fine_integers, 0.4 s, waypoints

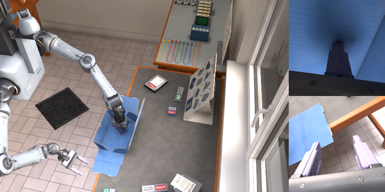R 430 -327 790, 80 -11 -60, -28 -94 -20, 60. L 584 -28 765, 6 -5 -100, 100 -7 7, 0. Base. Camera 910 -1064 2310, -11 66 -74, 99 17 0
42996,-32710,79034,-27095,5366,-13870,5987,58406,-2778,76532,22447,20831,192,0,0,0,0

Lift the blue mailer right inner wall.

43409,-33901,73635,-26707,1153,-17294,5987,58290,-2802,75662,22408,20741,105,0,-4,1,-1
